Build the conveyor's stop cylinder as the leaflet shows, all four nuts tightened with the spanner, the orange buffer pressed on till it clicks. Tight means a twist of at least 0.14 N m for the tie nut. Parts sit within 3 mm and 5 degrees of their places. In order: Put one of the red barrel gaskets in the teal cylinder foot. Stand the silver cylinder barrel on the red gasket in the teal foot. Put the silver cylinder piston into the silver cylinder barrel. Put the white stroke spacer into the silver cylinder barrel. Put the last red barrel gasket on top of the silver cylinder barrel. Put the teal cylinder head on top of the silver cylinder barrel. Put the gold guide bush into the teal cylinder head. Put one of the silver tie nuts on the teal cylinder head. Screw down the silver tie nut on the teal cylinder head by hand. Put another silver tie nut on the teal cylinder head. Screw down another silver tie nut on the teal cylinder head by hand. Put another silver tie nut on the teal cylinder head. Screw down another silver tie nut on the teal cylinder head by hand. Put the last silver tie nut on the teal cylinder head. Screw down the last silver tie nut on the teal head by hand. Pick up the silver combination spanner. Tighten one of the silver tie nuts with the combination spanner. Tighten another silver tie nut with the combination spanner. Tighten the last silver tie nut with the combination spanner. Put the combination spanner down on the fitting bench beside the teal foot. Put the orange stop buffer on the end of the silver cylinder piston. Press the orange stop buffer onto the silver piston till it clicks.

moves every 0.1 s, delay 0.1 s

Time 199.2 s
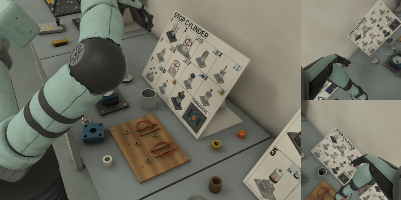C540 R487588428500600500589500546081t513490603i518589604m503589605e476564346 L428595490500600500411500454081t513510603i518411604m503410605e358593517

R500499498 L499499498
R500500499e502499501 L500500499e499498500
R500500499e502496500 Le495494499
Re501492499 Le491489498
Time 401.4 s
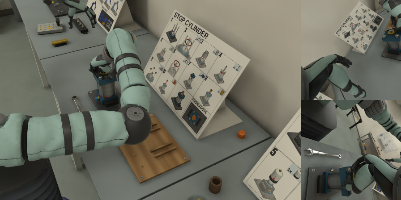C540 R458643451507597523409497541007t515526591i515554592m506536562e487615364 L434621508500600500401500487074t512504605i520418605m506417605e337578511

R487498495i500499500
R488498486
R494498483t501501499i500501500
R500498484
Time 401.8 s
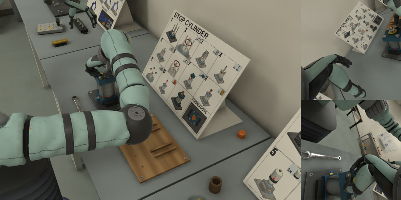C540 R455643447508597523409497541008t514524591i515553592m506536562e488615361 L434620508500600500401500487074t512504605i520418605m506417605e337578511

R508498492t502502499
R513499501
R511500510
R506499516
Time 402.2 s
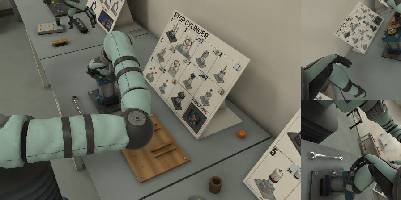C540 R458642449507597523409497541008t515525590i515557592m506536562e488615360 L433620508501600500401500487074t512504605i520418605m506417605e337578511

R499500513i500496499
R490499506t499500500i500496499
R487498495i500499500
R487498486
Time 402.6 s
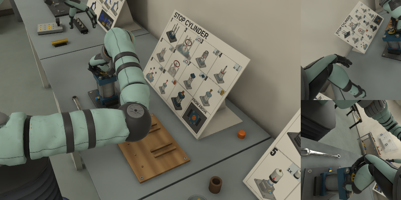C540 R456643451508597523409498541007t513525591i515553591m506536562e487615364 L434621508500600500401500487074t512504605i520418605m506417605e337578511

R494498483
R500498484t504503499
R508498492
R513499502
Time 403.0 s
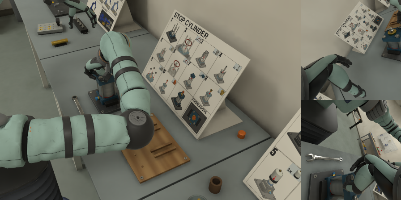C540 R457642446508597523409497541007t515526590i515553592m506536562e489615359 L434620508500600500401500487074t512504605i520418605m506417605e337578511

R511499510
R507499515
R499500513
R490499506t500499500i500497499
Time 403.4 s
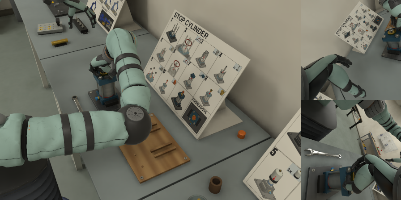C540 R458643451507597523409497541007t515526590i515554592m506536562e487615364 L434621508500600499401500487074t512504605i520418605m506417605e337578511

R487498495
R487498487
R494498483t501501500i500501500
R500498484t503503499
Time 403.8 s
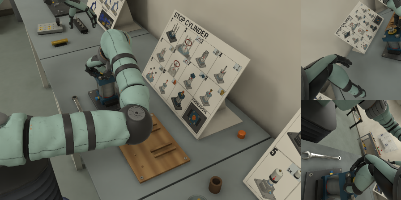C540 R455643447508597523409497541008t514524591i515554592m506536562e488615361 L434620508500600500401500487074t512504605i520418605m506417605e337578511

R508499492
R513499502
R511499510
R507499515i500498500
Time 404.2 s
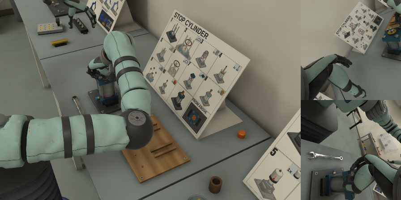C540 R458642448507597523409497541009t515525591i515557592m506536562e488615361 L433620508500600500401500487074t512504605i520418605m506417605e337578511

R504500510
R501499502i500496499
Ri500499500
hold
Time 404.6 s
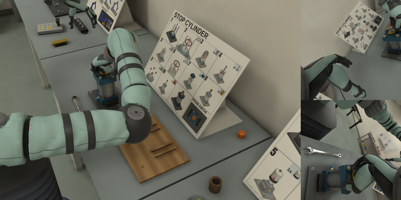C540 R460643451507597523409497541006t515526591i515553592m506536562e488615363 L434620508500600500401500487074t512504605i520418605m506417605e337578511

hold
hold
R500497499
R499495498
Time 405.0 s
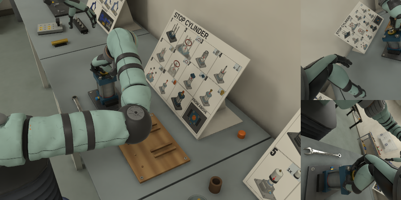C540 R459642451508597523409497541006t515526591i515553592m506536562e488615363 L434620508500600500401500487074t512504605i520418605m506417605e337578511

R499491497500501500500
R500486497500502500500
R502480496500507501500
R506478492499513501500
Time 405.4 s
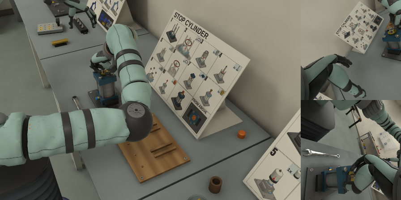C540 R460636449509597522413497549006t515526591i515553592m506536562e489611362 L434620508500600500401500487074t512504605i520418605m506417605e337578511

R514484484498517501500
R521492477499518502500
R525497473499518503500
R527501471499518503500
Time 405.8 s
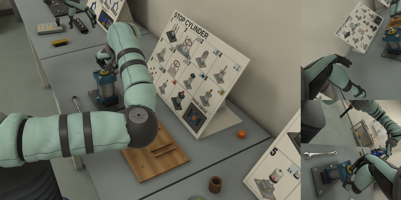C540 R469633441511598518427496568006t515526591i515553592m506536562e492607349 L434620508500600500401500487074t512504605i520418605m506417605e337578511

R528502470499519502500
R528502470498519502500
R528502470498518503500
R528502471499518503500
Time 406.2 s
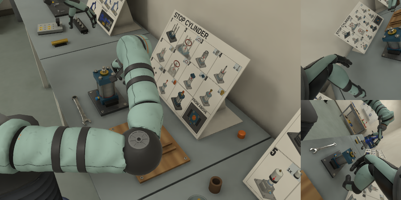C540 R483635426511599512453495588006t515526591i515553592m506536562e492606332 L434620508500600500401500487074t512504605i520418605m506417605e337578511

R528502471499518502500
R528501470499518502500
R527501470499518502500
R528502471498518502500
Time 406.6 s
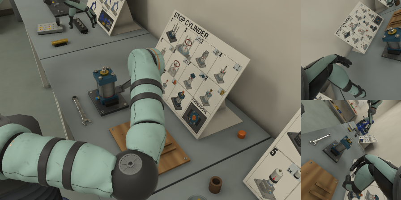C540 R494636414511599508477494597006t515526591i515553592m506536562e489604317 L434620508500600500401500487074t512504605i520418605m506417605e337578511

R528502471498519502500
R528502471499519502500
R528502471499518502500
R528503471498518502500
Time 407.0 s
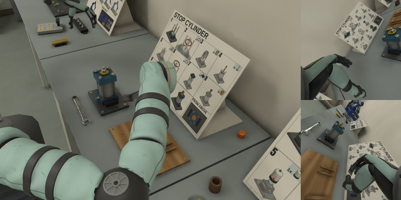C540 R507637402509600504505496600006t515526591i515553592m506536562e484601306 L434620508500600500401500487074t512504605i520418605m506417605e337578511

R528503471499519502500
R527504471499519502500e491493484
R527505471499518502500e492492487
R527506471500518502500
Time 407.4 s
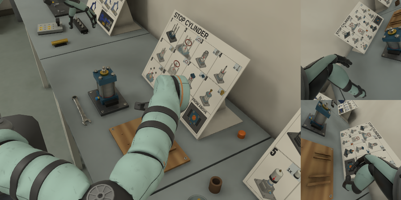C540 R521640387505600500537498593006t515526591i515553592m506536562e480598299 L434620508500600500401500487074t512504605i520418605m506417605e337578511

R527507472500519502500
R526508472500518502500
R525509474500517502500
R522509477500516501500
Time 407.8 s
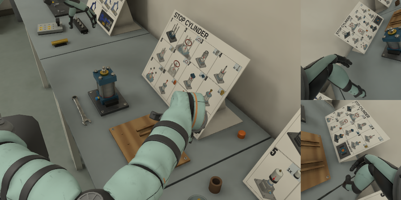C540 R533645375501600500561500579006t515526591i515553592m506536562e478597296 L434620508500600500401500487074t512504605i520418605m506417605e337578511

R515507483500511501500
R509503489500507500500
R504500495
hold
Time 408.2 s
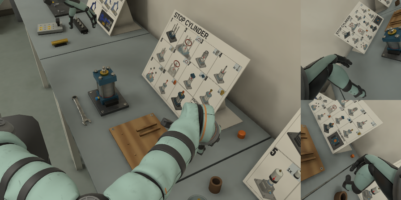C540 R536646371500600500568500573006t515526591i515553592m506536562e477597295 L434620508500600500401500487074t512504605i520418605m506417605e337578511

R499499500500500500500
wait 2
R499499500 L499500500
Re501498502 Le503496502
R499500499e500495503 Le503491502
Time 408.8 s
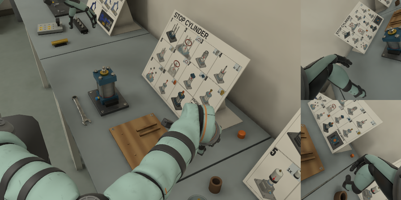C540 R536647371500600500568500573006t515526591i515553592m506536562e477597295 L434621508500600500401500487074t512504605i520418605m506417605e337578511

Re500493504 L499499499e503488502
Re500493505 Le504487503
Re499492505 Le504486503
R499499500e499492505 Le504486502
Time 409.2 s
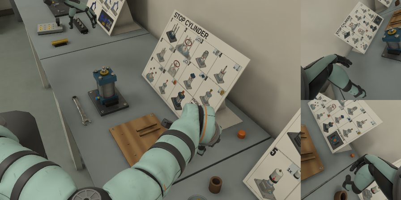C540 R536647371500600500568500574006t515526591i515553592m506536562e476593296 L434620508500600500401500487074t512504605i520418605m506417605e337571511

Re499493505 Le503488502
R499499500e499493505 L499498500e503490502
Re499493504 Le503490502
R499498500e499496504 L499498499e503493501
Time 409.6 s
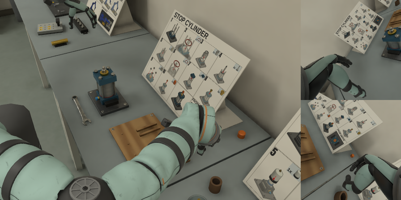C540 R536647371500600500568500574006t515526591i515553592m506536562e475589297 L434620508500600499401500487074t512504605i520418605m506417605e338566512

Re500498503 Le502496501
R499498499
hold
hold
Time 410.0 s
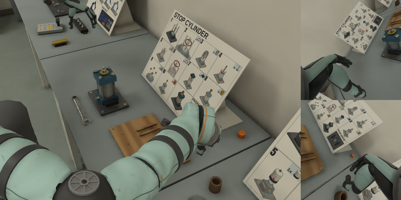C540 R536647371500600500568500573006t515526591i515553592m506536562e475588298 L434621508500600500401500487074t512504605i520418605m506417605e338565512

hold
hold
hold
Li499499500m499505500
Lt500503500i497496500m499523494
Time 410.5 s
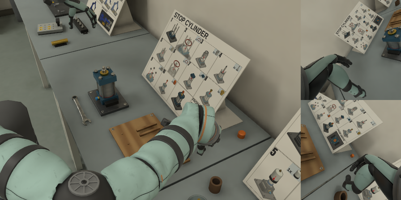C540 R536647371500600500568500573006t515526591i515553592m506536562e475588298 L434620508500600500401500487074t512504605i520418605m505418605e338565512

Lt500505499i494495499m499541476
Lt500505499i494495499m500539462
Lt500504499m501523467
hold
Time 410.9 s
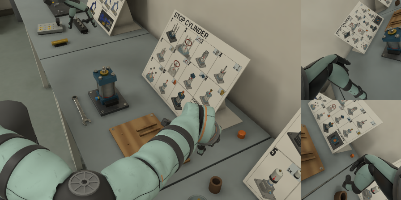C540 R536647371500600500568500573006t515526591i515553592m506536562e475588298 L434620508500600500401500487060t512510603i513412604m505463569e338565512

Lm500502494
Lm500500495
L499499499t501498501i500507502
L499503496500499500500t501492501i500513495
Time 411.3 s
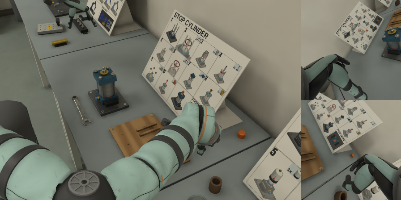C540 R536647371500600500568500573006t515526591i515553592m506536562e475588298 L434621507500600500401500486059t513510603i513415605m505463563e338565512

L500509492500497500500t501489498i500516490
L502518486500494500500t500488494i500512486
L504527479500492500500i500509491
L505534475500491500500i501510496
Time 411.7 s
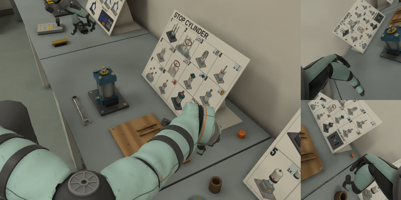C540 R536646371500600500568500573006t515526591i515553592m506536562e475588298 L435629502500600499402500479036t512495605i513431593m505463562e342568514

L504538473501490500500t501500491i501510499
L504538471501489500500t500499487i501506499
L504537470500489499500t500493491i501505500
L501534468500489499500t500490494i500504500
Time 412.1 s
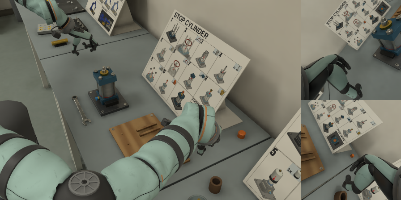C540 R536647371500600500568500573006t515526591i515553592m506536562e475588298 L437647489500600500407500463028t513492593i514440591m505463562e353580517

L498530466500489500500t500490497i500503500
L494524464500488500500t500493499
L490520462500489500500t500497500
L487515462500489500500t500498500
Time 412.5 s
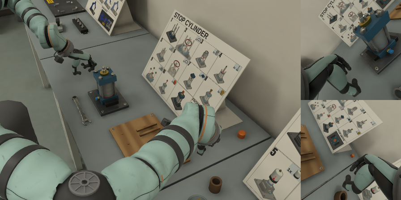C540 R536647371500600500568500573006t515526591i515553592m506536562e475588298 L435659473500600500415500448017t513482591i514443592m505463562e366596515

L485511463500490500500t501497500
L487508463500493500500t500499499i500502499
L490507463500495501500t501495498i501506498m500500499
L497506464500501501500t500499500i500501500m500501500e529523481
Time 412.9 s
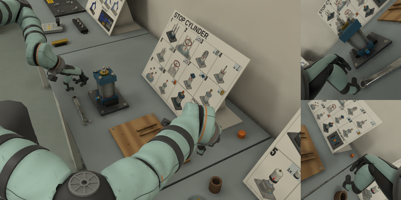C540 R536646371500600500568500573006t515526591i515553592m506536562e475588298 L430663457500600499422500438013t514480590i515445591m505463562e378610509

L503506466500507502500t501494499i501504499m500500499e526516483
L508505472499510502500t500500501i499497501m500500501e522509486
L511504477498511502500
L509502485499509501500i499497501
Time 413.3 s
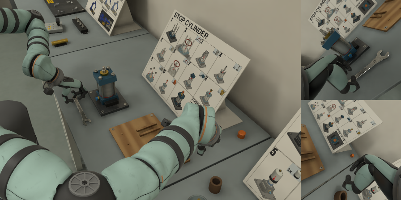C540 R536647371500600500568500573006t515526591i515553592m506536562e475588298 L433666444497600499414496449011t514477590i514445591m505463562e388615502

L505500492499506500500
L501499496499503500500
hold
hold
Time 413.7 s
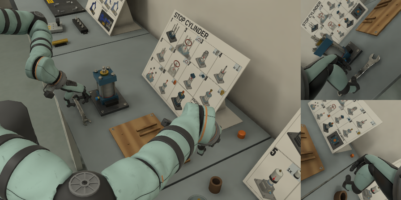C540 R536647371500600500568500573006t515526591i515553592m506536562e475588298 L435667441496600498411496454012t514478591i514443592m505463562e390615501

hold
hold
hold
L499499502
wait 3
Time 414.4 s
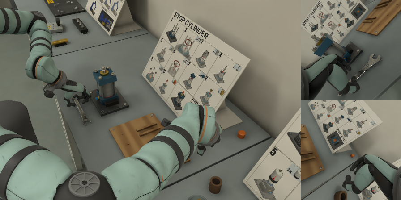C540 R536647371500600500568500573006t515526591i515553592m506536562e475588298 L435667442496600498411496454012t514478591i514443592m505463562e389615502

L498504500
L498509500
L498511500
L498511500
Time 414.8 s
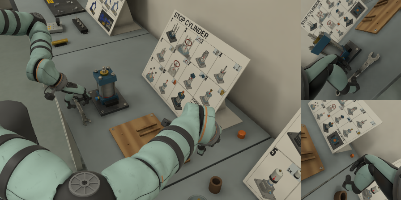C540 R536647371500600500568500573006t515526591i515553592m506536562e475588298 L435670442496600498411496454012t514478591i514443592m505463562e388617501

L499509500
L499507499
hold
L499500500
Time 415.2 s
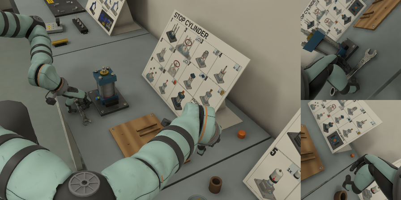C540 R536647371500600500568500573006t515526591i515553592m506536562e475588298 L435674442496600498411496454012t514478591i514444591m505463562e387619500

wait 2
Lt500497500i500502501
Lt501495500i501504501
Li501505501
Li500505500
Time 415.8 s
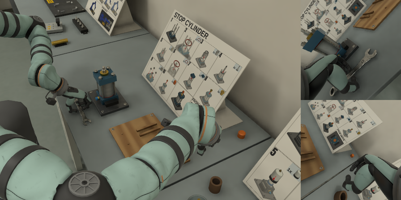C540 R536647371500600500568500573006t515526591i515553592m506536562e475588298 L435674442496600498411496454007t515474591i515447592m505463562e387619501

Lt500498500i500505500
Li500505500
Lt500502500i500501500
L498500500t500500499i500501499m500500499
Lt500498498i500502498m500500497
